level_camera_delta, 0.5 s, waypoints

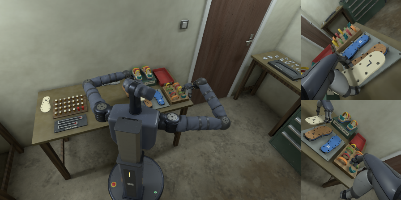R 333 973 1070, 0 100 0, -44 0 90, 82, tips 15 -2 124, 24 95 125, 6 95 125, -10 41 66, -21 39 59. L -59 1080 1208, 0 100 0, -97 1 -25, 59, tips 16 -10 125, 24 -82 125, 6 -85 125, -10 -42 57, -21 -42 52. Base. Camera 1143, 3 70 71, 100 -4 0

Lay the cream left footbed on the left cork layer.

R500500500500500500499t500500500i500500500m500500500r500500500l500500500 L560520476501499499485t500493500i500503500m500503500r500501501l501501501 B500500500
